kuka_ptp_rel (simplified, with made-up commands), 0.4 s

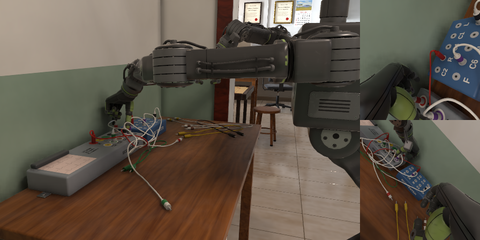R joints 117 68 -101 135 77 -71 57, 396 -202 199, 0 1 -100, 97 25 0, 13, tips 17 27 106, 17 67 108, 7 43 74, -10 40 66, -22 39 59. L joints 87 11 -95 65 62 -50 31, 653 -10 73, 13 9 -99, -85 53 -6, 56, tips 11 4 124, 15 -90 125, 6 -45 79, -10 -40 66, -21 -39 59. Torso joints 336. Base. Camera 134 888 333, 31 -92 -23, -95 -32 1

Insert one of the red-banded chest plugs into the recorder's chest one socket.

R: GRIP(13.0)
L: PTP_REL {A1 2.81, A2 0.09, A3 1.66, A4 3.25, A5 0.75, A6 -4.11, A7 1.50}
L: GRIP(54.7)
L: SET_thumb({thumb_x 3.0, thumb_y -6.1, thumb_z 0.8})
L: SET_middle({middle_x 1.1, middle_y 1.6, middle_z -4.6})
